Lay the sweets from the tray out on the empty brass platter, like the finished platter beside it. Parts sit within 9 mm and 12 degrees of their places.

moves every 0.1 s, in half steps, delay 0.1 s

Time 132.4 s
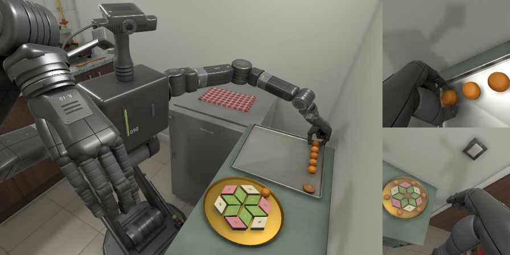C535 R465563309500600500576500435096t515488623i521606624m504606625r487607622l472604602e396573315 L637657452500600499403500526016t515475625i515431626m506457574r490460565l478461559e554598509

Lt501493498i501508498m500500497
L498488499m500500497r500500497
L498470499m500500497r500500497l500499498
L495454497t500493499m500500497
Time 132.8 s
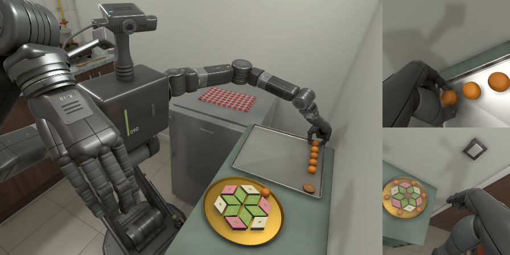C535 R465563309500600500576500435096t515488623i521606624m504606625r487607622l472604602e396573315 L637656452500600500403500526015t515474624i515433625m506457570r490460562l479461556e554598509

L485448494m500500497r500499498l500499498
L468456484
L445470471
L424486456500502500500
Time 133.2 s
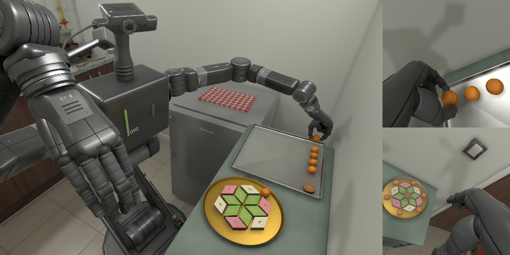C535 R465563309500600500576500435096t515488623i521606624m504606625r487607622l472604602e396573315 L633647449500600499403500526015t515474624i515433625m506456567r490459560l478460554e553596511

L408494447e494492515
L400496442e495492509
L398498441502502501500e499494502
L400498442e502494497
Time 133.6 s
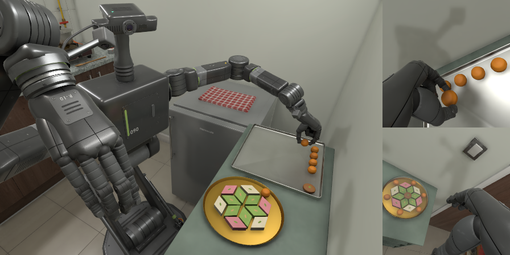C535 R465563309500600500576500435096t515488623i521606624m504606625r487607622l472604602e396573315 L615646438500600500404500526015t515474624i515433625m506457567r490459560l478460554e551595514

L400500442
L400498442500502500500
L400498442
L400498442
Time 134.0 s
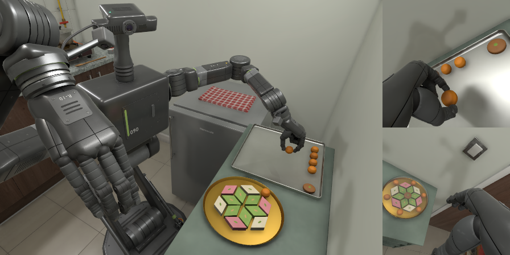C535 R465563309500600500576500435096t515488623i521606624m504606625r487607622l472604602e396573315 L594646427501600500404501528015t515474624i515433625m506457567r490459560l478460554e552594512

L399498439e520490449
L400500442e520484442
L401500443502502501500
L400498442
